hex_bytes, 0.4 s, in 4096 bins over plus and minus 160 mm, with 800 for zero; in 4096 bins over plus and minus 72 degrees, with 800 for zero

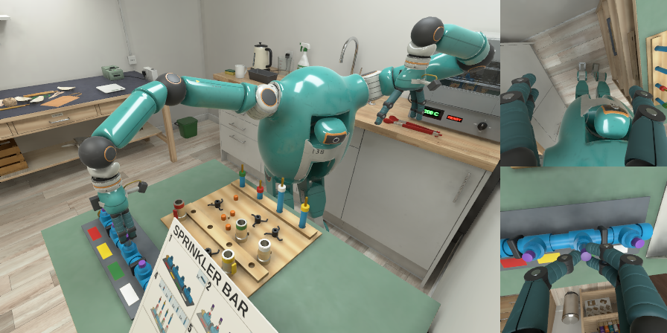R -317 525 493, 5 100 -7, 64 -9 -76, 5, tips 0 -11 145, 12 11 146, -12 11 146. L 460 304 775, 0 100 0, -94 0 -34, 126, tips 0 75 145, 12 -74 147, -12 -74 147. Base. Camera 635, 1 53 84, 100 -2 0

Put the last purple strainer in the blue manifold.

8017FA873800800800FFF800800800800800800800800800800800800800800800000800800800800800800800800800800800800
